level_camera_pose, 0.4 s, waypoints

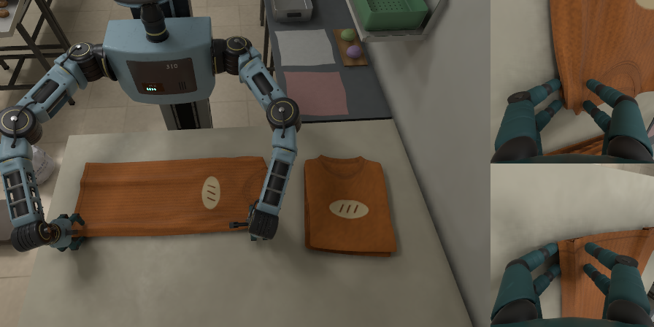R -550 998 340, -2 93 37, -6 -37 93, 38, tips 18 -28 131, 19 25 131, -19 25 131, -19 -26 131. L 42 997 371, -3 93 37, -6 -37 93, 36, tips 19 28 131, 19 -24 131, -19 -24 131, -19 25 131. Base. Camera 1023, 0 86 51, 100 0 0
R362749335498593537494463593038t500500500i500500500m500500500r500500500 L511749343497593537494463593036t500500500i500500500m500500500r500500500 B500500500

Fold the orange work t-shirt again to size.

R362748335498593537494463593053t500494500i500509500m500509500r500491500 L511748342497593537494463593053t500507500i500490500m500490500r500509500
